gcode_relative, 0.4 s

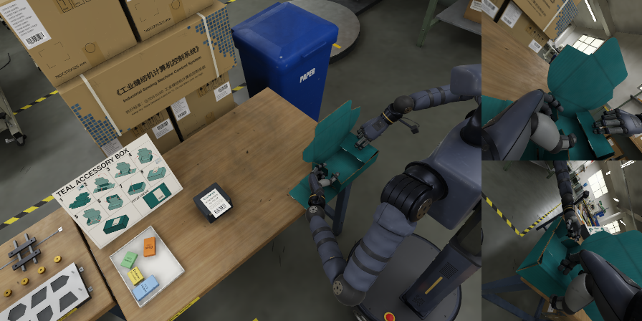R 418 -83 871, 35 9 -93, 0 100 10, 48, tips 15 16 124, 23 79 125, 6 78 125, -10 40 66, -21 39 60. L 415 124 872, 3 -99 -13, -100 -3 0, 33, tips 20 -14 125, 16 -80 126, 7 -44 73, -9 -40 65, -21 -40 58. Base. Camera -107 773 2047, 55 -28 -79, -60 -79 -14

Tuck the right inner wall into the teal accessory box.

T1 G91 G1 X0.2 Y1.4 Z-22.3 A-4.4 B-4.5 C-0.3 S47.1
T1 M100 (index) 0.3 -0.9 0.0
T2 G91 G1 X0.0 Y0.0 Z0.0 A0.0 B0.0 C0.0 S36.1
